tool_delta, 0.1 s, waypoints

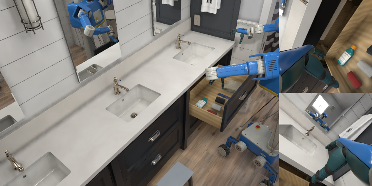R 771 1057 1990, -29 90 32, -61 -43 67, 96, tips 15 -12 123, 21 104 125, 4 107 126. L 568 1352 1699, -19 96 -22, 75 0 -66, 96, tips 15 9 124, 21 -102 125, 5 -102 125. Base. Camera 2136, -6 63 78, 100 9 0

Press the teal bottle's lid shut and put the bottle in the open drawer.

R500500500501501500500t500500500i500502499m500499499 L498500494500501500499t500500500i500500500m500500500 B500500500
